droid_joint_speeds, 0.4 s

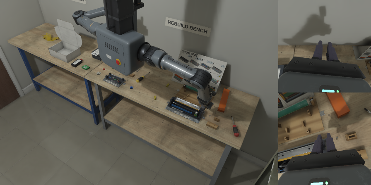R joints 30 95 -88 104 4 -4 -90, 350 -543 78, 57 9 -82, 5 -100 -7, 17. L joints 30 90 -16 136 -64 -24 -50, 484 380 422, 77 0 -64, 0 -100 0, 18. Torso joints 578. Base. Camera -865 -994 1316, 53 52 -67, 69 -73 -2

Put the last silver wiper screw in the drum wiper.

[0.41, -0.52, 0.57, -0.68, -2.06, 0.01, 0.26, 0.82, 0.00, 0.01, 0.00, 0.00, 0.01, 0.00, 0.00, 0.80, 0.000, 0.000, 0.000, 0.000]
